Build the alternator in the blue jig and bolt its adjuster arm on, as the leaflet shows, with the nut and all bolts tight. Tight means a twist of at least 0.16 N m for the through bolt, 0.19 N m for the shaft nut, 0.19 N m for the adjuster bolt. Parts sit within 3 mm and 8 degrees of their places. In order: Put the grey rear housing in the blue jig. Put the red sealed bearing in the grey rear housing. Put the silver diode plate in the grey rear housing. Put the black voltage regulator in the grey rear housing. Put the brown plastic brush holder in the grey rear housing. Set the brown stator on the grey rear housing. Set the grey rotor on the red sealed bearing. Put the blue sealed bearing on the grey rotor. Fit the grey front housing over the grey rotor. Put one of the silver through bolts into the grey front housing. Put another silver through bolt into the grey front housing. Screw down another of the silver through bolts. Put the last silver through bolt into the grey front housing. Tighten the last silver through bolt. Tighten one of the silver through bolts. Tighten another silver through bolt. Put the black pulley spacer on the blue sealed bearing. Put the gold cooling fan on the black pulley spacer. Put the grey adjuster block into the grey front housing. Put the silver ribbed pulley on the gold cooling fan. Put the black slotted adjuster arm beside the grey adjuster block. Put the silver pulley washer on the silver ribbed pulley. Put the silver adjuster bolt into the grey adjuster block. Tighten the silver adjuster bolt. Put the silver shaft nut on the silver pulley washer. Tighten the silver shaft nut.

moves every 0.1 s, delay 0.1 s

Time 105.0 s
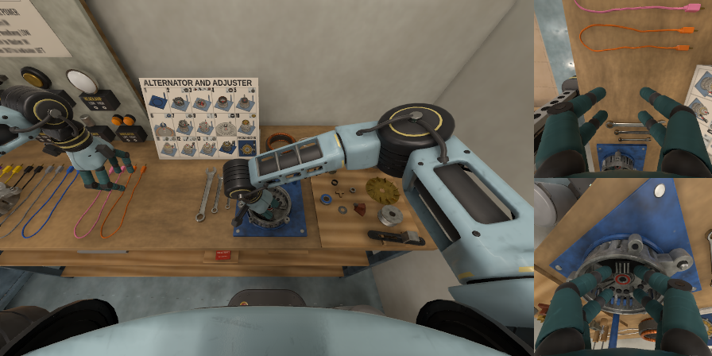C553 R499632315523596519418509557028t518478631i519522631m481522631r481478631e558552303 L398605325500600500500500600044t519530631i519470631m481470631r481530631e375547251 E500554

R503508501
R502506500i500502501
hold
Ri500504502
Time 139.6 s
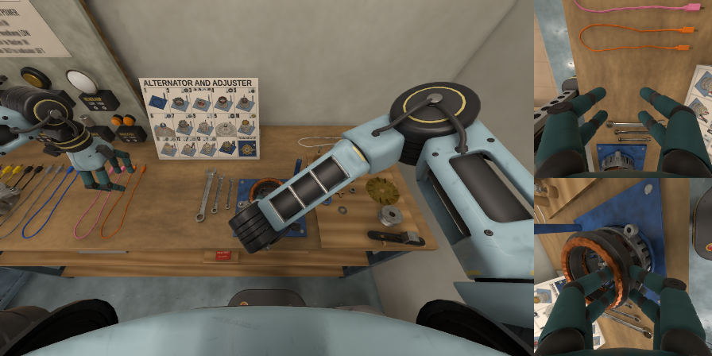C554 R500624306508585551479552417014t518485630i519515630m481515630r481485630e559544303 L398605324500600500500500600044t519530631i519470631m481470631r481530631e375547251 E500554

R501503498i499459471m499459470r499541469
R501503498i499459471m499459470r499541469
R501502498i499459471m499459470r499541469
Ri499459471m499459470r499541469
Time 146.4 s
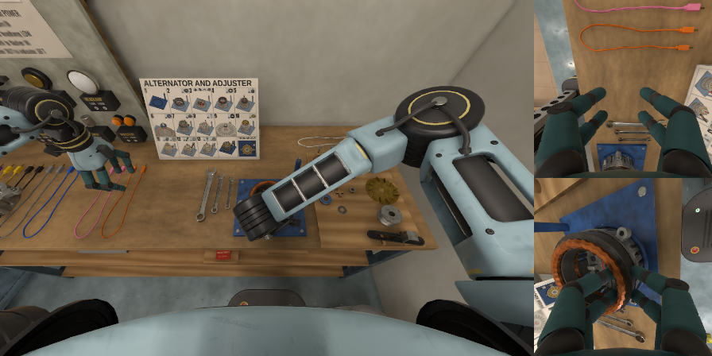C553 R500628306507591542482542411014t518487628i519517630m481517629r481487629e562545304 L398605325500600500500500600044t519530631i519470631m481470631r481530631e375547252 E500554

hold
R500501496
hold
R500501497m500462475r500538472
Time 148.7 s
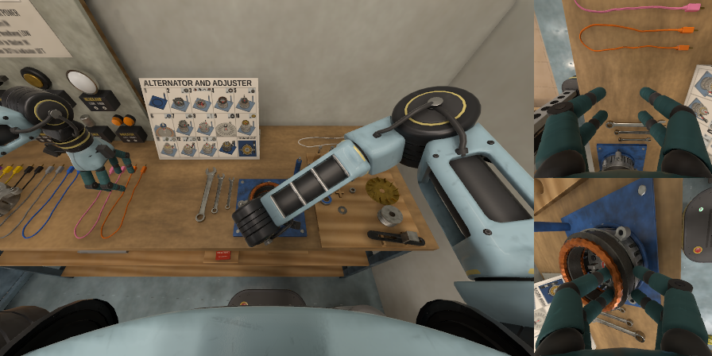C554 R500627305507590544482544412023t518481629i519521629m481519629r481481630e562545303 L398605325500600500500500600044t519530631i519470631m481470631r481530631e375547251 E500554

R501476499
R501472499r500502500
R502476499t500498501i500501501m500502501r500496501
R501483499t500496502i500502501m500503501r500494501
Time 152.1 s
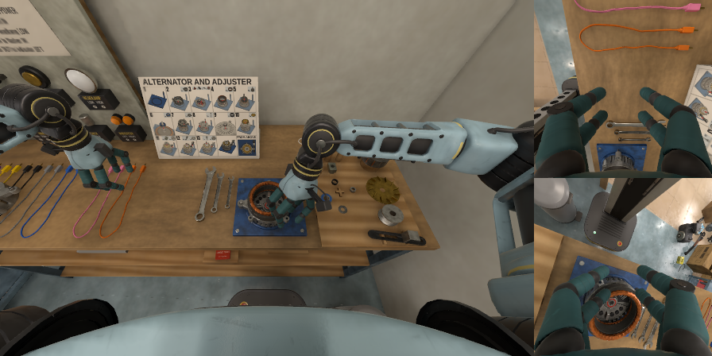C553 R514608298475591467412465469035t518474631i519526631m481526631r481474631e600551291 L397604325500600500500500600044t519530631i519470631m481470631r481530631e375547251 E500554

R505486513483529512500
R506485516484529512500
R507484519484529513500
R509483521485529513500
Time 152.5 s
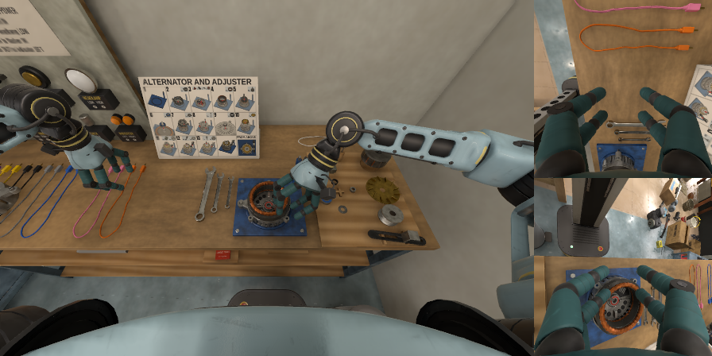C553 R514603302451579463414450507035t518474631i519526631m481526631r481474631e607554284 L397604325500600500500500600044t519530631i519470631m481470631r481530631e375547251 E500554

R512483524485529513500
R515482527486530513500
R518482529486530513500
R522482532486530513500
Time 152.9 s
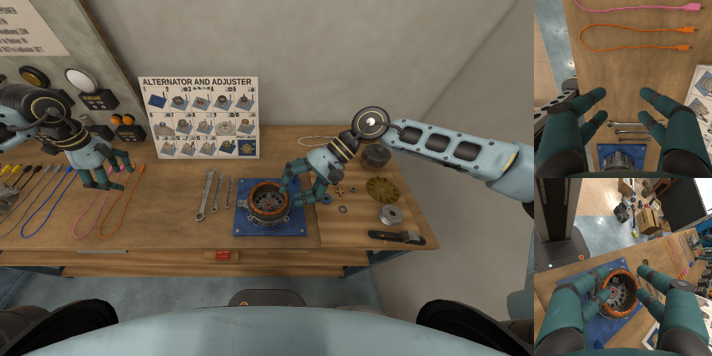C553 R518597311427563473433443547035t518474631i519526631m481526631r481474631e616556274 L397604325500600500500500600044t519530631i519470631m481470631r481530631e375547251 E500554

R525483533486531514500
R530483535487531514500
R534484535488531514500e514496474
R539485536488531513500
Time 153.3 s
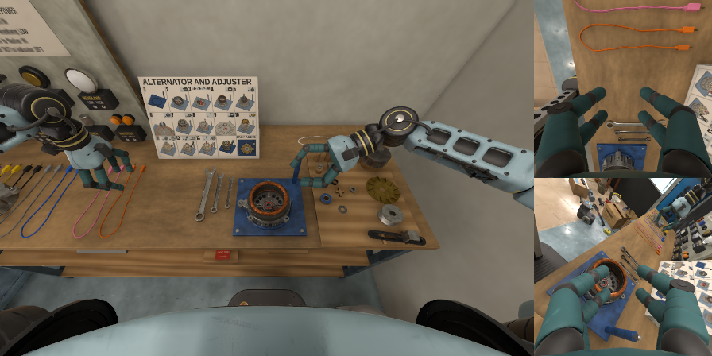C553 R524591322414549489459444572035t518474631i519526631m481526631r481474631e620556268 L397604325500600500500500600044t519530631i519470631m481470631r481530631e375547251 E500554

R543486535488531513500
R548487534489532513500
R552489533489532513500
R557493531489532514500
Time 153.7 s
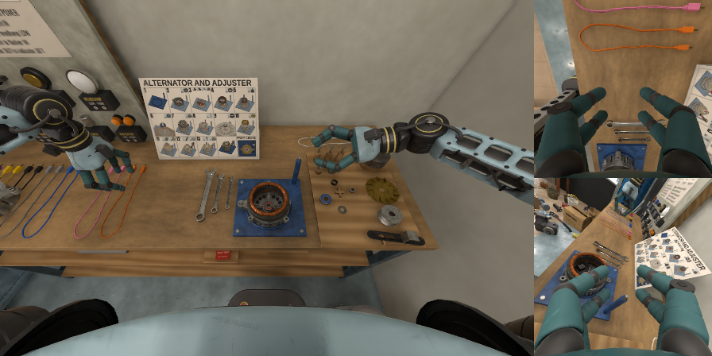C553 R537587334408536515495451587035t518474631i519526631m481526631r481474631e624556259 L397605325500600500500500600044t519530631i519470631m481470631r481530631e375547251 E500554

R561497529490532514500
R566500527490532514500
R570502523490532513500
R574504519491532513500
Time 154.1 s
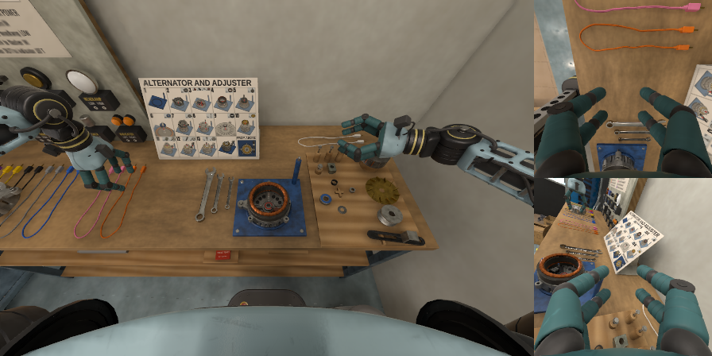C553 R557585345414526544534465587035t518474631i519526631m481526631r481474631e627554249 L397605325500600500500500600044t519530631i519470631m481470631r481530631e375547251 E500554

R577506515491532514500
R580507510492532514500
R581508505492531514500
R577509500493529513500
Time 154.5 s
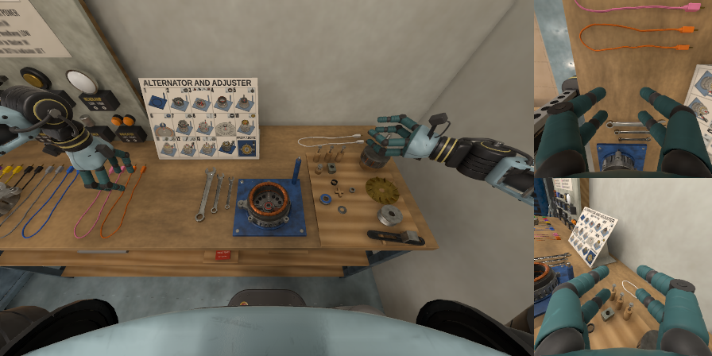C553 R582587352431520570568482571035t518474631i519526631m481526631r481474631e628552241 L397605325500600500500500600044t519530631i519470631m481470631r481530631e375547251 E500554

R570509497494526511500
R554506496496520509500
R538504495497515506500
R521502496
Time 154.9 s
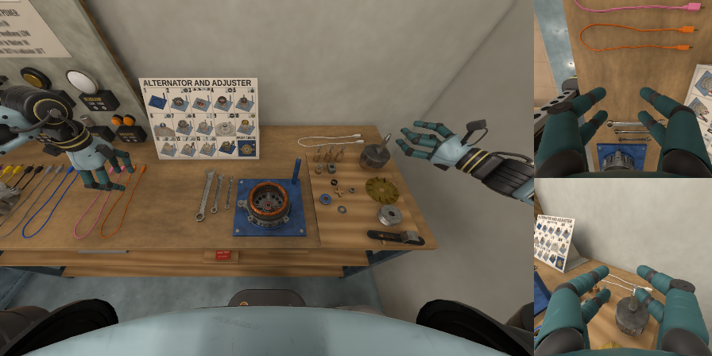C553 R606590352452517586587497549035t518474631i519526631m481526631r481474631e628549234 L397604325500600500500500600044t519530631i519470631m481470631r481530631e375547251 E500554

R509501498
hold
hold
hold
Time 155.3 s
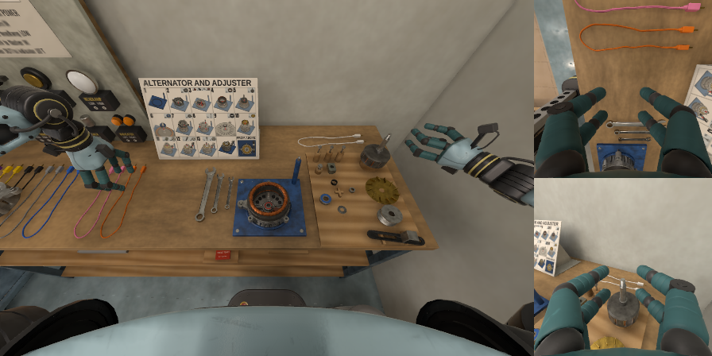C553 R612590351458517589591500542035t518474631i519526631m481526631r481474631e628548233 L397605325500600500500500600044t519530631i519470631m481470631r481530631e375547251 E500554

hold
hold
R499499498
R498499498
hold
R499499499
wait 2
R499503500
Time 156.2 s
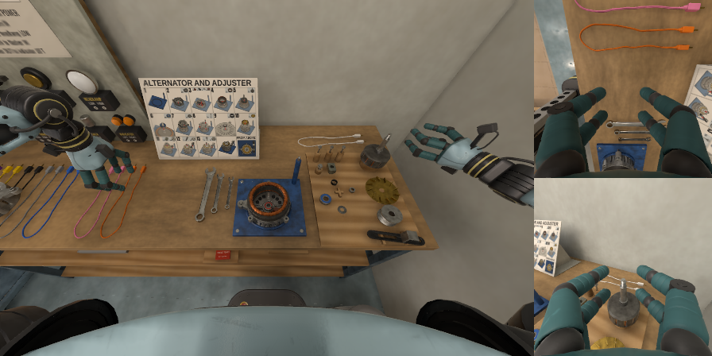C553 R612590351458517589591500542035t518474631i519526631m481526631r481474631e628548233 L397605325500600500500500600044t519530631i519470631m481470631r481530631e375547251 E500554

R498508501
R497517504
R496525506
R496533509
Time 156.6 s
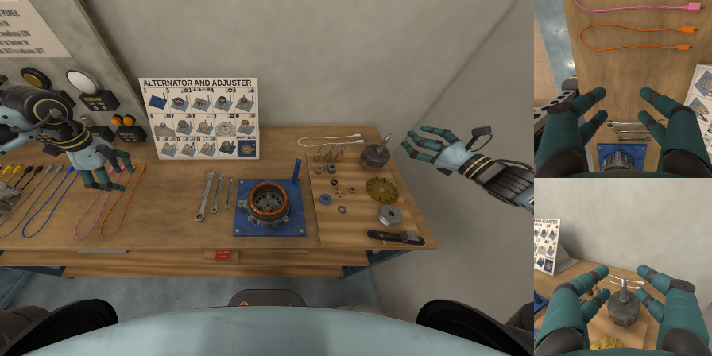C553 R611594352458517589591500542035t518474631i519526631m481526631r481474631e628549234 L397605325500600500500500600044t519530631i519470631m481470631r481530631e375547252 E500554

R495539510
R494539510
R494536508
R496527506
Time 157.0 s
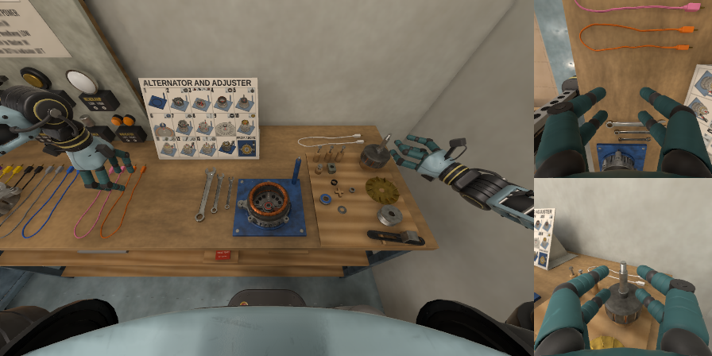C553 R609606356458517589590500543035t518474631i519526631m481526631r481474631e628554241 L397605325500600500500500600044t519530631i519470631m481470631r481530631e375547251 E500554

R497519504
R498510502
R499505500
hold
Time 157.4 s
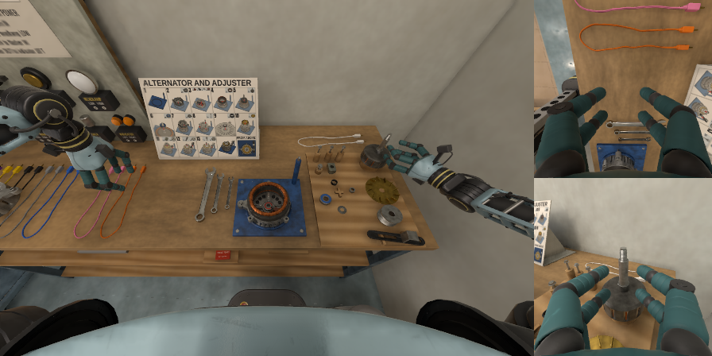C553 R608612357458517589591500542035t518474631i519526631m481526631r481474631e627558246 L397605325500600500500500600044t519530631i519470631m481470631r481530631e375547251 E500554

hold
hold
R499499501
R497500505
R494501510
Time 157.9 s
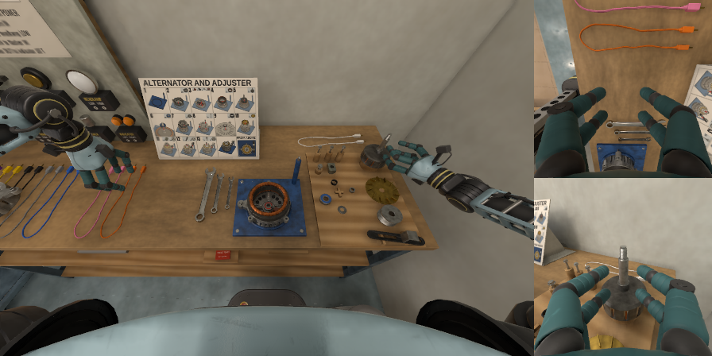C553 R608613358458517589591500542035t518474631i519526631m481526631r481474631e627558246 L397605325500600500500500600044t519530631i519470631m481470631r481530631e375547251 E500554

R492502515e496504516
R490502519
R490502520
R492502516
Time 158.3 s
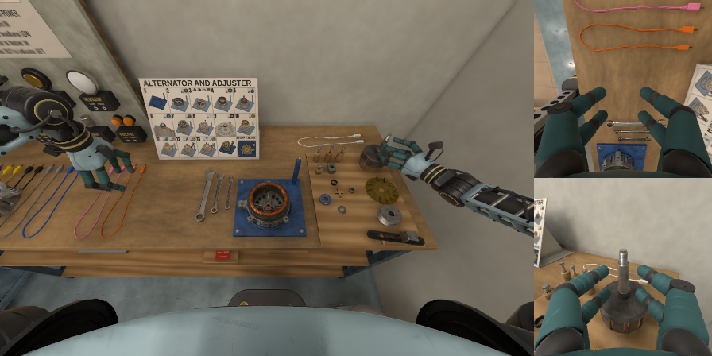C553 R606614363458517589591500542035t518474631i519526631m481526631r481474631e626560250 L397605325500600500500500600044t519530631i519470631m481470631r481530631e375547251 E500554

R494501511
hold
hold
hold
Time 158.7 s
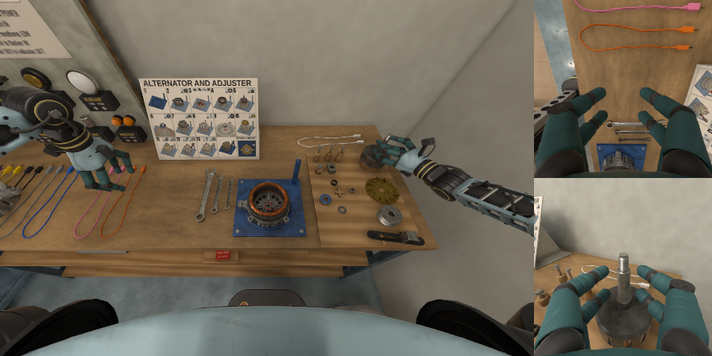C553 R604615367458517589591500542035t518474631i519526631m481526631r481474631e624561254 L397605325500600500500500600044t519530631i519470631m481470631r481530631e375547251 E500554

hold
Rt500505500i500495500m500495500r500505500
hold
Rt500505500i500495500r500505500
Rt500505500i500495500m500496500r500505500
Rt500505500i500495500m500496500r500505500
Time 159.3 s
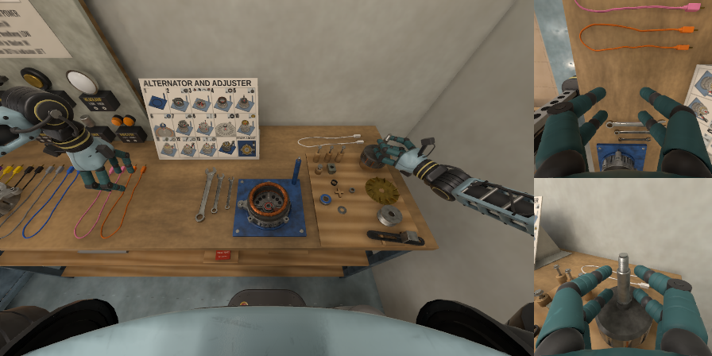C553 R604615367458517589591500542027t518479631i519522631m481522631r481478631e624561254 L397605325500600500500500600044t519530631i519470631m481470631r481530631e375547251 E500554

Rt500505500i500495500m500496500r500505500
Rt500505500i500495500m500496500r500505500
Rt500505500i500495500m500496500r500505500
Rt500505500i500495500m500496500r500505500
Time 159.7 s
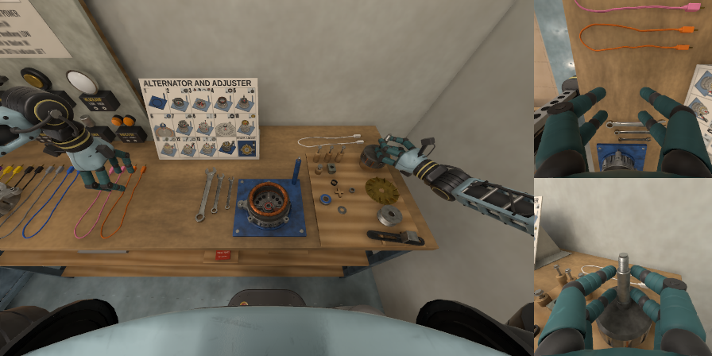C553 R604615367458517589591500542016t518485631i519517631m481518631r481484631e624561254 L397605325500600500500500600044t519530631i519470631m481470631r481530631e375547251 E500554

Rt500505500i500499500m500501500r500505500
Rt500506497i500490496m500490496r500510496
Rt500518491i500472485m500472486r500527485
Rt500527482i500458469m500458471r500539470
Rt500528481i500457466m500457467r500541467
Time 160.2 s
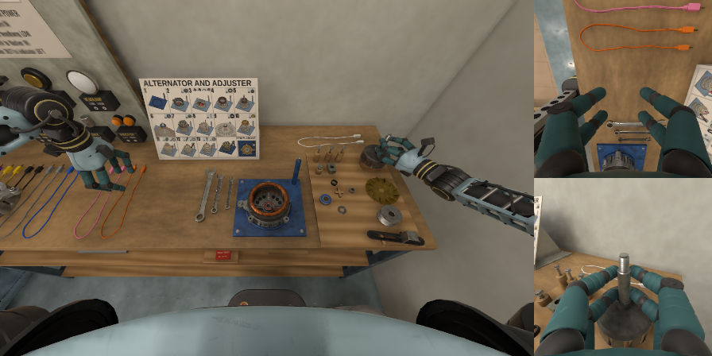C553 R604615367458518589591500542008t518489631i519514631m481516631r481488631e625561255 L397605325500600500500500600044t519530631i519470631m481470631r481530631e375547251 E500554

Ri500459467
Rm500458468
Rt500526483
Ri500460468
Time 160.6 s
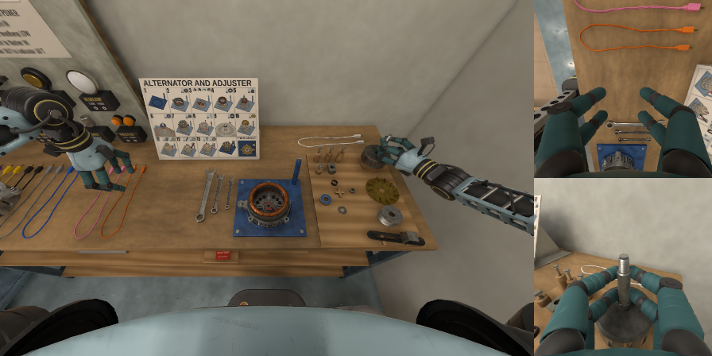C554 R604615367459518589591500542004t518491629i519511630m481514630r481489630e625561254 L397605325500600500500500600044t519530631i519470631m481470631r481530631e375547251 E500554

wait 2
R501497498
R501493498
R501487498
R501482497t500520486i500467472m500461470r500538469
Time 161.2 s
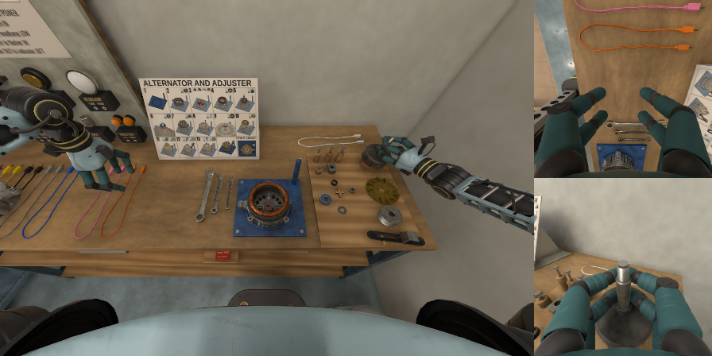C554 R604613367459518589591500542000t518496627i519505628m481505626r481497627e625561254 L397605324500600500500500600044t519530631i519470631m481470631r481530631e375547251 E500554

R501479497t500522486i500466472m500468475r500532474
R501479497r500532474
R501475496t500496504i500502503m500509504r500491504
R501470497t500497504i500502503m500509504
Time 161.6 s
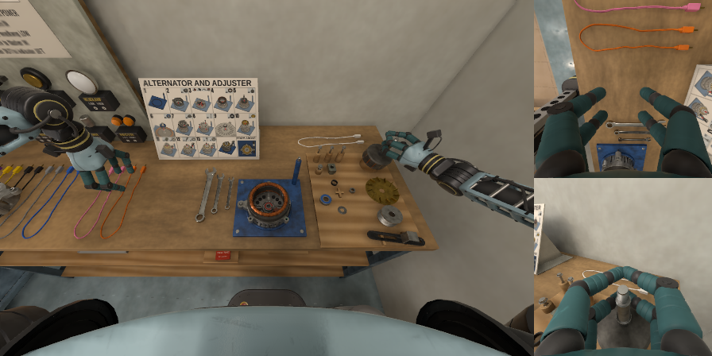C554 R604607367459517589591500542000t518496627i519505628m481505627r481496627e626559252 L397605324500600500500500600044t519530631i519470631m481470631r481530631e375547251 E500554

R500462496i500501503
R497456495500499500500t500502501i500497501
R490460490501495500500t500506497i500490495m500488496r500512496
R481470484501491500500t500518490i500472482m500470484r500529484
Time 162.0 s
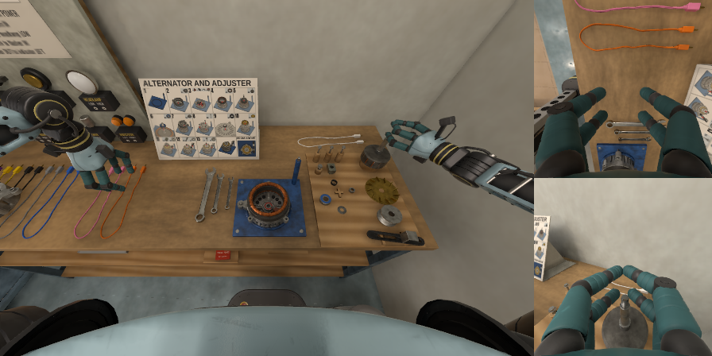C553 R604595366458518589591500542000t518493631i519507632m481514631r481488631e627555248 L397605325500600500500500600044t519530631i519470631m481470631r481530631e375547251 E500554

R471483476500485500500t500527480i500460465m500459469r500541468
R463492469500481500500t500528480i500460464m500463470r500536469
R458497465500478500500m500464470
R455499463500477500500
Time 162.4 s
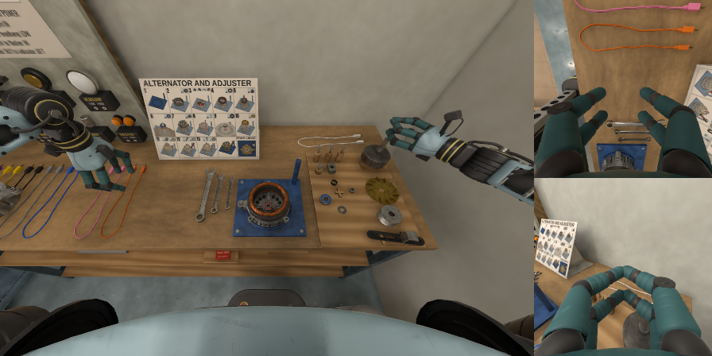C553 R594590359445517581583500556000t518496629i519505630m481505628r481496628e628553243 L397605325500600500500500600044t519530631i519470631m481470631r481530631e375547251 E500554

R454500462500477500500
R453500461500476500500t500500502i500499501m500501503r500499503
R453500461500476501500
R453500462500476501500
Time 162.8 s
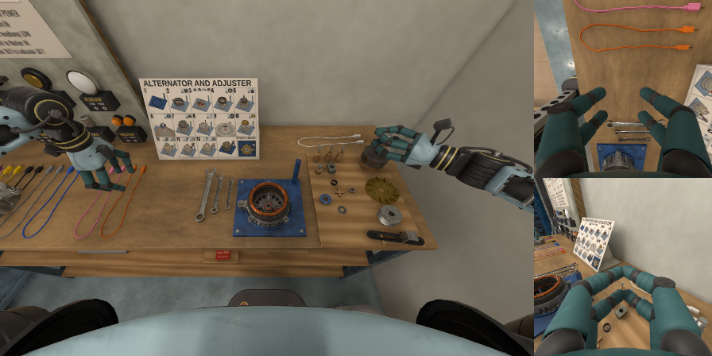C553 R578589346426518565566500575000t518495630i519506631m481507630r481495630e628552240 L397605325500600500500500600044t519530631i519470631m481470631r481530631e375547251 E500554

R453500462500476500500t500502499i500494498m500497499r500503499
R453499462500476500500t501515492i500475486m500478488r500522487
R452500462500476500500t501526483i500461470m500463472r500536472
R451500462500476500500t500530478i500456460m500459463r500541463
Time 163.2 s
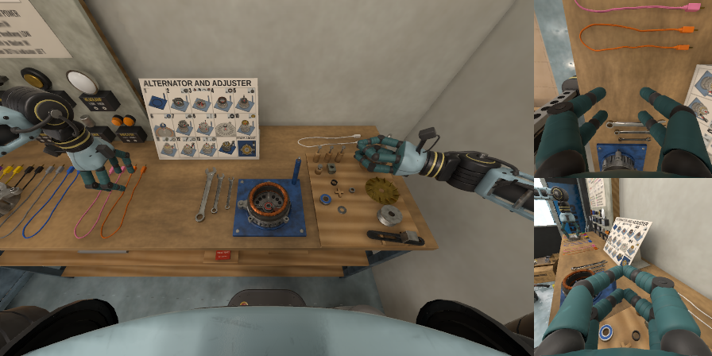C553 R563589334412517544545500589000t518495631i519505632m481506631r481496630e628552240 L397605325500600500500500600044t519530631i519470631m481470631r481530631e375547251 E500554

R446500464500478500500i500457460
R440499468500480500500m500460464
R434499475500484501500
R432499483500488501500e493508535
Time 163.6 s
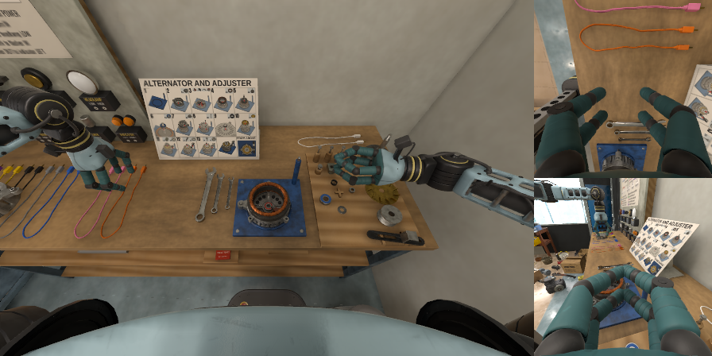C553 R544589323404518522522500597000t518497630i519505632m481505630r481496630e628553244 L397605325500600500500500600044t519530631i519470631m481470631r481530631e375547251 E500554

R433499491
R435499496
R438499498
R441500499
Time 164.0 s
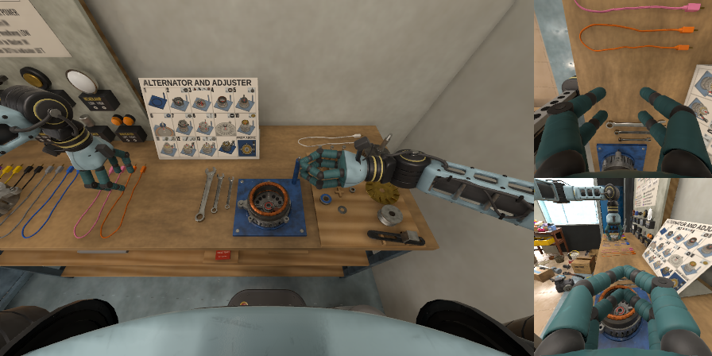C553 R522589320402517514514500599000t518497630i519505632m481505630r481496630e625556256 L397604325500600500500500600044t519530631i519470631m481470631r481530631e375547251 E500554

R449504499e480505539
R458510500e481505534
R473519500e485505525
R486525500e489511515
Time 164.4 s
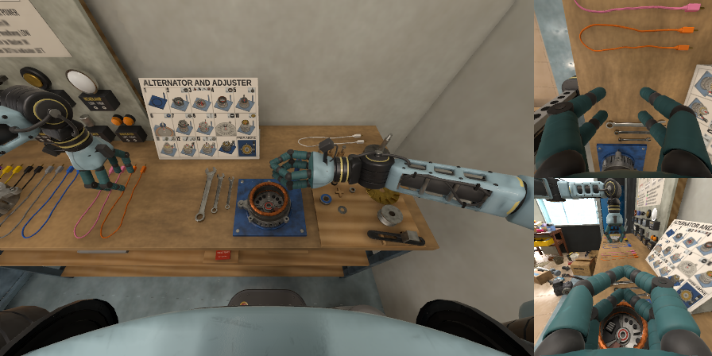C553 R506591320402517514514500599000t518497630i519505632m481505630r481496630e619558268 L397605325500600500500500600044t519530631i519470631m481470631r481530631e375547251 E500554

R495524499e493513507
R499519499
R500511498
R500506499
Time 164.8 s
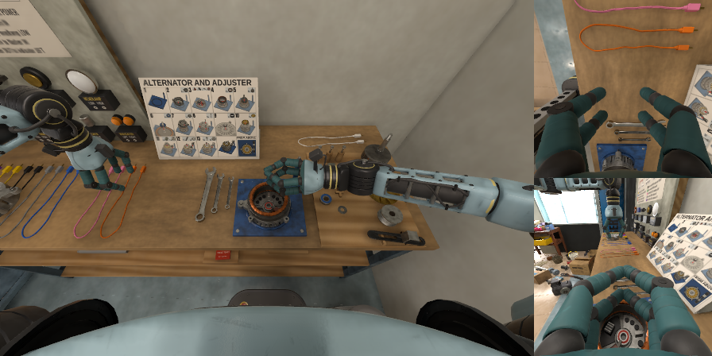C553 R503598320402517514514500599000t518497630i519505632m481505630r481496630e616562272 L397604325500600500500500600044t519530631i519470631m481470631r481530631e375547251 E500554

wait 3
R501499499
hold
R502499499
hold
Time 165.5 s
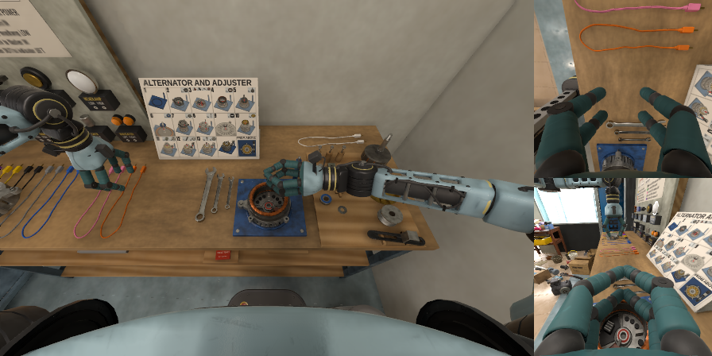C553 R503599320402517514514500599000t518497630i519505632m481505630r481496630e616562272 L397604325500600500500500600044t519530631i519470631m481470631r481530631e375547251 E500554

R502499499
hold
hold
hold
R507499499500501500500t501524483i500461466m500464470r500536469
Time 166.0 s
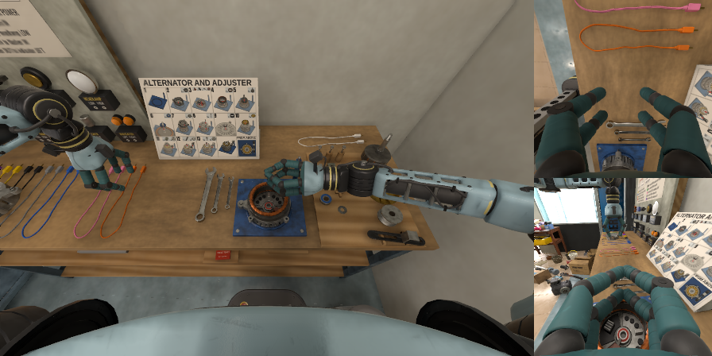C553 R504599320402517514514500599000t518497630i519505632m481505630r481496630e616562272 L397604325500600500500500600044t519530631i519470631m481470631r481530631e375547251 E500554

R515498500500503500500t500507494i500481486m500483488r500517488
R530497501500506500500t500486501i500509498m500510499r500489499
R545495502500508500500t500478502i500521500m500520501r500478501
R557494503500511500500
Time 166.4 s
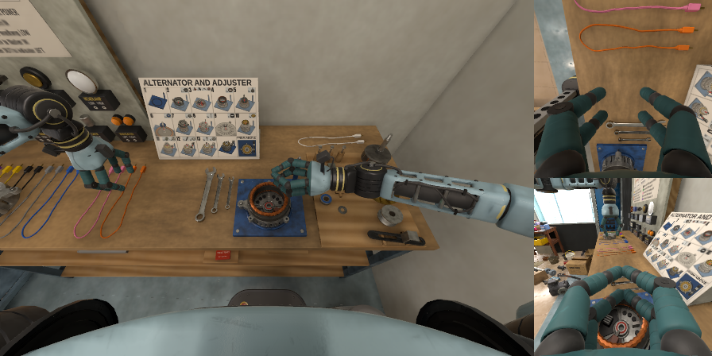C553 R512598321403517520520500598008t518486630i519510630m481511629r481490629e621560265 L397605325500600500500500600044t519530631i519470631m481470631r481530631e375547251 E500554

R565493503500512500500m500515502
R569492504500513500500
R570492504500513500500
R572493505500514500500
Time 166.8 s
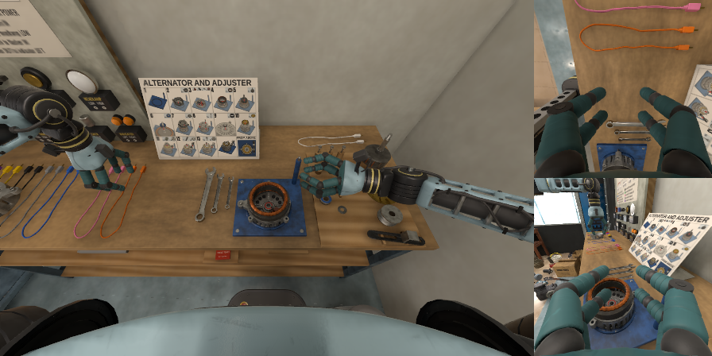C553 R531596323407517532532500595035t519474631i519525631m481525631r481475631e626557253 L397604325500600500500500600044t519530631i519470631m481470631r481530631e375547251 E500554

R575494507500515500500
R579496511500518500500
R582499516501520500500
R580504521501522500500
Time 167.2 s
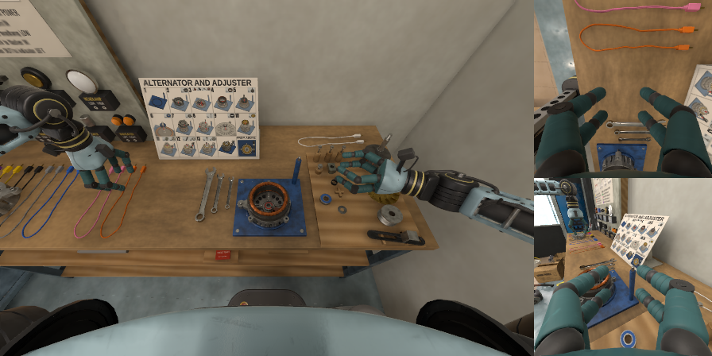C553 R555595326414518548549500587036t519474631i519526631m481526631r481474631e628552237 L397604325500600500500500600044t519530631i519470631m481470631r481530631e375547251 E500554

R576507526501523500500
R571510528500523500500
R567511529500523500500
R564511528500522500500
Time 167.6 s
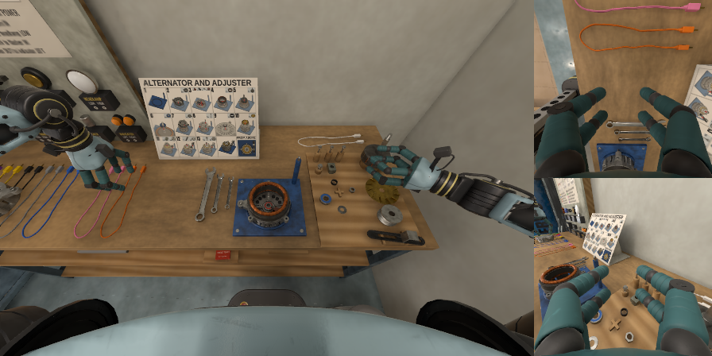C553 R580597335428517568569500573036t519474631i519526631m481526631r481474631e628550231 L397604325500600500500500600044t519530631i519470631m481470631r481530631e375547252 E500554

R563511528500522500500
R560512528500522499500
R555514528500521499500
R542518528500517499500
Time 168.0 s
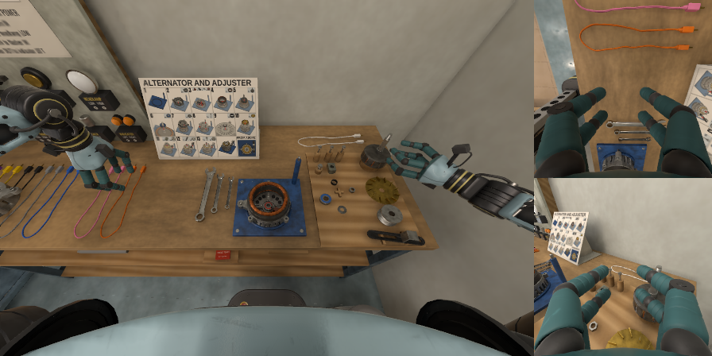C553 R601601345446517583584500554036t519474631i519526631m481526631r481474631e628551233 L397604325500600500500500600044t519530631i519470631m481470631r481530631e375547252 E500554

R527521526500512500500
R512525524500508500500
R501525521
R496521516
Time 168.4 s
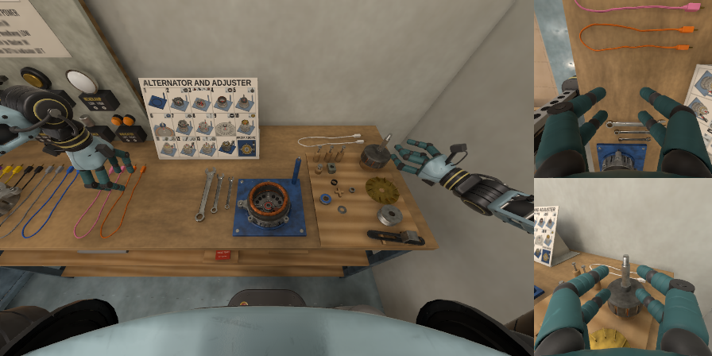C553 R610608353457517589590500543036t519474631i519526631m481526631r481474631e628554241 L397604325500600500500500600044t519530631i519470631m481470631r481530631e375547251 E500554

R495515510
R497509505
hold
hold
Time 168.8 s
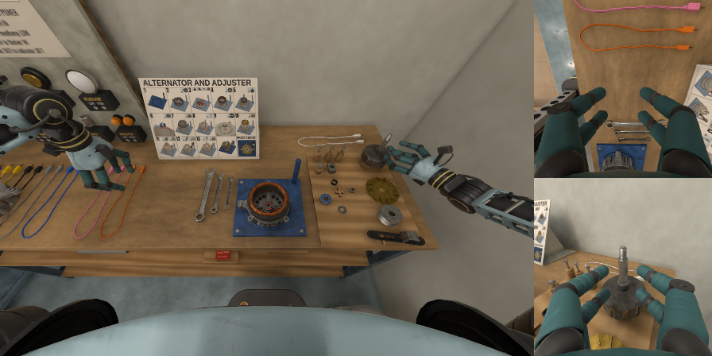C553 R609613357458517589591500542036t519474631i519526631m481526631r481474631e627557247 L397604325500600500500500600044t519530631i519470631m481470631r481530631e375547251 E500554

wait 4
R499499499
hold
hold
hold
R498500501
R497500504
R495501510
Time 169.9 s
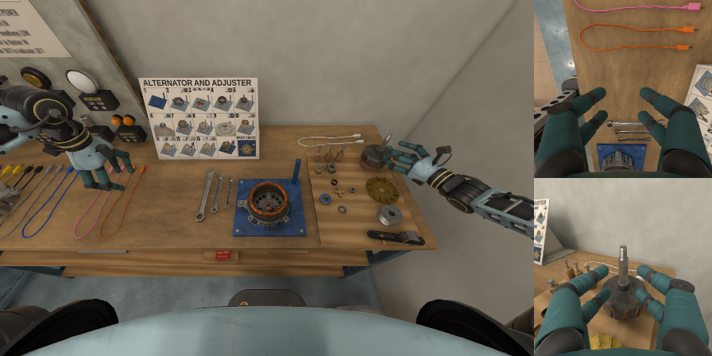C553 R609613357459517589591500542036t519474631i519526631m481526631r481474631e627557247 L397604325500600500500500600044t519530631i519470631m481470631r481530631e375547251 E500554

R493501514
R491502518
R491502518
R492501515
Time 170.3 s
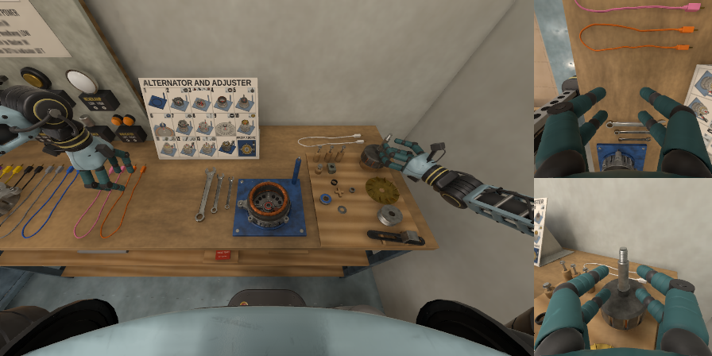C553 R607614362458517589591500542036t519474631i519526631m481526631r481474631e626558251 L397604325500600500500500600044t519530631i519470631m481470631r481530631e375547251 E500554

R494500510
hold
hold
hold
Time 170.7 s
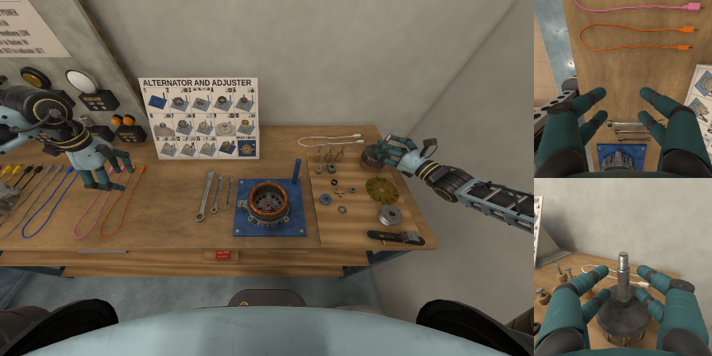C553 R605614366459517589591500542036t519474631i519526631m481526631r481474631e625560254 L397604325500600500500500600044t519530631i519470631m481470631r481530631e375547251 E500554

hold
Rt500506500i500494500m500495500r500505500
hold
Rt500506500m500495500r500505500
Rt500506500i500494500m500495500r500505500
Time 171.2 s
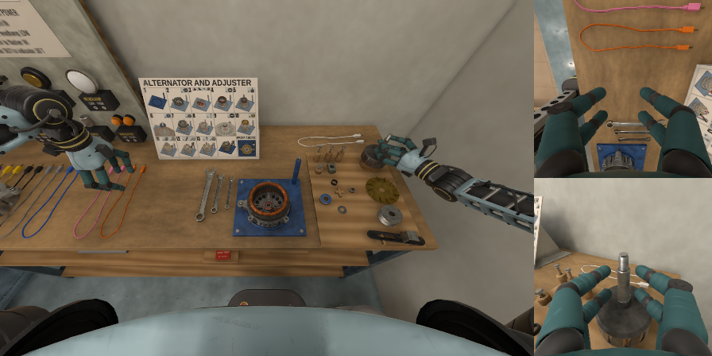C553 R605614366459517589591500542028t519478631i519523631m481523631r481477631e625560254 L397604325500600500500500600044t519530631i519470631m481470631r481530631e375547251 E500554

Rt500506500i500494500m500495500r500505500
Rt500506500i500494500m500495500r500505500
Rt500506500i500494500m500495500r500505500
Rt500506500i500497500m500495500r500505500
